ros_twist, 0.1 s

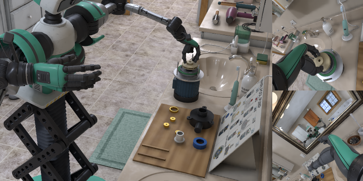R 425 -334 585, 31 95 -4, 95 -31 6, 96, tips 15 -12 123, 21 106 124, 4 106 125, -13 107 122, -28 104 102. L 402 570 214, 0 -1 -100, -56 -83 1, 40, tips 15 -19 124, 24 -75 126, 7 -74 125, -10 -40 66, -21 -39 60. Base. Camera 1015 -1106 1077, -41 75 -51, 87 50 4

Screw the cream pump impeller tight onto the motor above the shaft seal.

right_twist: {linear: {x: 0.000, y: 0.000, z: 0.000}, angular: {x: 0.00, y: 0.00, z: 0.00}}
right_gripper: {position: 0.096}
right_thumb: {thumb_x: 0.000, thumb_y: 0.000, thumb_z: 0.000}
right_index: {index_x: 0.000, index_y: 0.000, index_z: 0.000}
right_middle: {middle_x: 0.000, middle_y: 0.000, middle_z: 0.000}
right_ring: {ring_x: 0.000, ring_y: 0.000, ring_z: 0.000}
right_little: {little_x: 0.000, little_y: 0.000, little_z: 0.000}
left_twist: {linear: {x: 0.004, y: 0.000, z: 0.004}, angular: {x: 0.05, y: 0.01, z: 2.00}}
left_gripper: {position: 0.040}
left_thumb: {thumb_x: 0.000, thumb_y: 0.000, thumb_z: 0.000}
left_index: {index_x: 0.000, index_y: 0.000, index_z: 0.000}
left_middle: {middle_x: 0.000, middle_y: 0.000, middle_z: 0.000}
left_ring: {ring_x: 0.000, ring_y: 0.000, ring_z: 0.000}
left_little: {little_x: 0.000, little_y: 0.000, little_z: 0.000}
cmd_vel: {linear: {x: 0.000, y: 0.000}, angular: {z: 0.00}}
